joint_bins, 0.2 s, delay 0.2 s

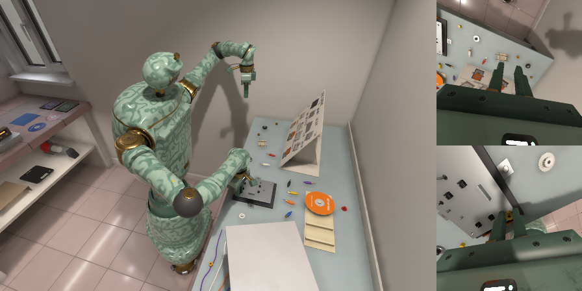R joints 92 31 -95 107 -130 99 66, 456 -99 38, 1 1 -100, -33 -94 -2, 14. L joints 156 63 -119 117 163 -124 102, 392 312 310, 1 0 -100, -17 99 0, 21. Torso joints 269. Base. Camera 617 -753 857, -27 73 -63, 95 31 -5

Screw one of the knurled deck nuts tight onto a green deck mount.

128 128 128 128 128 128 128 14 128 128 128 128 128 128 128 50 128 128 128 128
